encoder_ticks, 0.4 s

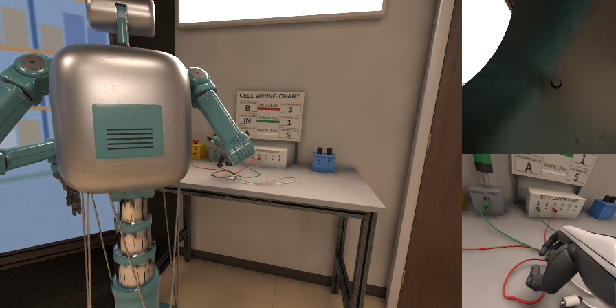R joints -41 17 26 130 3 -54 84, 274 -460 896, 48 15 -87, 30 -96 -1, 12, tips 17 28 106, 17 66 107, 7 44 74. L joints -33 33 -20 140 17 -91 37, 94 195 844, -63 -8 -77, -78 6 63, 96, tips 15 12 123, 21 -106 124, 4 -106 125. Torso joints 393. Base. Camera -901 23 1228, 90 -40 -20, -40 -92 3
1585,2246,2349,3532,2077,1433,3007,12,17,28,106,17,66,107,7,44,74,1669,2421,1819,3643,2244,1008,2469,96,15,12,123,21,-106,124,4,-106,125,393,0,0,2048

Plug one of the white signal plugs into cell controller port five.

1297,2287,2434,3454,2270,1823,2931,12,17,27,106,17,66,107,7,43,73,1669,2421,1819,3643,2244,1008,2469,96,15,12,123,21,-106,124,4,-106,125,393,0,0,2048
